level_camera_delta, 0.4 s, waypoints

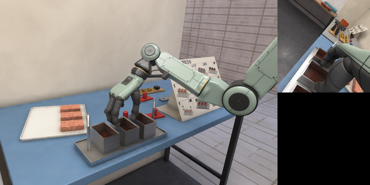R -30 352 692, -1 100 -2, -78 -2 -62, 58, tips 19 17 149, 31 94 150, 8 95 150, -13 49 76. Base. Camera 448, 2 33 94, 100 -6 0

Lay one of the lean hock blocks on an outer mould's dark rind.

R500461500499500500499t500500500i500499500m500500500r500500503 B500500500
